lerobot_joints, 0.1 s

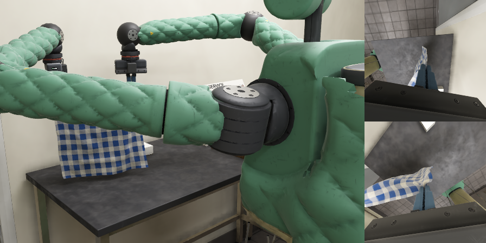R joints 111 19 -99 97 -70 86 -78, 732 97 327, -1 0 -100, -45 -90 0, 2. L joints 102 50 -89 91 97 -99 115, 845 338 327, 0 -1 -100, 96 -29 0, 2. Torso joints 678. Base. Camera -460 851 583, 74 -62 -25, -64 -77 -1
{"right_j1.pos": 111.5, "right_j2.pos": 18.9, "right_j3.pos": -98.8, "right_j4.pos": 96.6, "right_j5.pos": -70.2, "right_j6.pos": 85.8, "right_j7.pos": -78.0, "right_grip.pos": 2, "left_j1.pos": 101.6, "left_j2.pos": 50.0, "left_j3.pos": -88.8, "left_j4.pos": 90.9, "left_j5.pos": 97.3, "left_j6.pos": -99.3, "left_j7.pos": 114.9, "left_grip.pos": 2, "t1.pos": 677.8, "forward.pos": 0.0, "left.pos": 0.0, "turn_left.pos": 0.0}

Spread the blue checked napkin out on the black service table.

{"right_j1.pos": 112.3, "right_j2.pos": 21.7, "right_j3.pos": -97.6, "right_j4.pos": 95.0, "right_j5.pos": -69.4, "right_j6.pos": 88.9, "right_j7.pos": -88.7, "right_grip.pos": 0, "left_j1.pos": 103.8, "left_j2.pos": 48.2, "left_j3.pos": -88.8, "left_j4.pos": 91.0, "left_j5.pos": 99.2, "left_j6.pos": -100.7, "left_j7.pos": 121.6, "left_grip.pos": 5, "t1.pos": 678.0, "forward.pos": 0.0, "left.pos": 0.1, "turn_left.pos": 0.0}
